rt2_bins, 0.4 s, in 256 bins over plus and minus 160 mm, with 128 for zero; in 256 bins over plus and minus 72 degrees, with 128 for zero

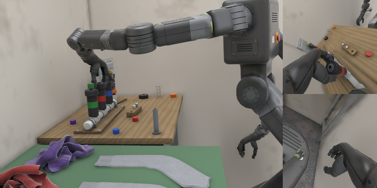R 59 -280 477, 0 0 -100, 100 0 0, 40, tips 15 20 124, 21 74 126, 4 75 125, -12 75 122, -28 77 109. L 563 300 963, 5 0 -100, -3 100 0, 47, tips 16 -12 125, 25 -74 126, 6 -74 125, -10 -43 56, -22 -42 51. Base. Camera -281 1353 1180, 51 -84 -20, -86 -51 -6

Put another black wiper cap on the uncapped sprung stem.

0 128 128 128 128 128 128 149 128 128 128 128 128 128 128 128 128 128 128 128 128 128 128 128 128 128 128 130 136 117 129 140 129 129 122 129 128 121 129 128 128 128 128 128 128 128 128 128
